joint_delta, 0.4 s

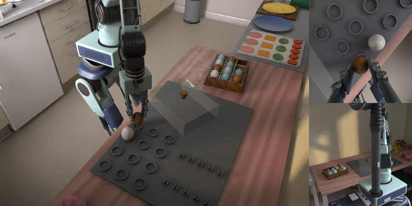R joints 30 28 -17 109 11 44 -14, 362 -320 81, 0 0 -100, -64 -77 0, 38. Torso joints 374. Base. Camera 729 -857 720, -36 65 -67, 88 48 0

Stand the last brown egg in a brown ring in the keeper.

R419414490497460584599498
